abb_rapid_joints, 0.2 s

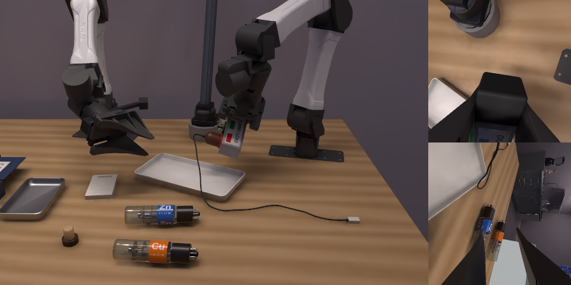R joints 21 -7 145 -19 51 64, 334 -47 919, 41 83 -38, 6 39 92, 44. L joints 37 -14 123 73 64 39, 132 122 922, -30 -32 -90, -9 95 -31, 49. Camera 1096 294 1299, -88 -22 -42, -23 97 -1
T_ROB_R: MoveAbsJ [21.2,-6.8,144.9,-19.1,51.4,63.8], vmax, fine, tool0;
T_ROB_R: g_MoveTo 44.5;
T_ROB_L: MoveAbsJ [36.9,-13.5,123.3,73.1,63.9,38.6], vmax, fine, tool0;
T_ROB_L: g_MoveTo 48.9;

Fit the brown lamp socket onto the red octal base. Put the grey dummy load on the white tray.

T_ROB_R: MoveAbsJ [16.5,-8.6,148.3,-20.7,49.2,64.0], vmax, fine, tool0;
T_ROB_L: MoveAbsJ [42.6,-12.3,120.8,73.8,71.4,35.2], vmax, fine, tool0;
T_ROB_L: g_MoveTo 38.6;
